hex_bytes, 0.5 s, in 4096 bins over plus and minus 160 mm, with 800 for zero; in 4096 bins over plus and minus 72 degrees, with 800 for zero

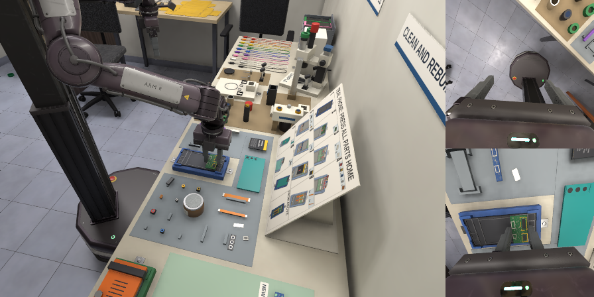R -20 613 615, 0 100 0, 97 0 -25, 33. L -265 415 1050, 0 100 0, 31 0 -95, 110. Base. Camera 652, 1 68 74, 100 -2 0

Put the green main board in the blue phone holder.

80380E82E800800800B83800800800800800800000800800800
